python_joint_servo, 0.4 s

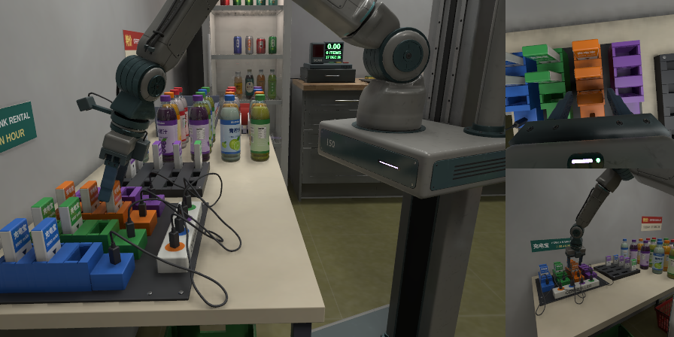R joints 17 50 19 94 -51 24 59, 682 -70 96, 32 -13 -94, -38 -93 0, 64. Torso joints 592. Base. Camera 706 686 357, -38 -87 -30, -92 40 0
arm.servo_j([0.302, 0.880, 0.323, 1.648, -0.894, 0.428, 1.037])
arm.gripper.move(0.064)
torso.move(0.592)
base.move(0.000, 0.000, 0.000)

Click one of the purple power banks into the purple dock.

arm.servo_j([0.425, 0.812, 0.396, 1.668, -0.832, 0.474, 0.898])
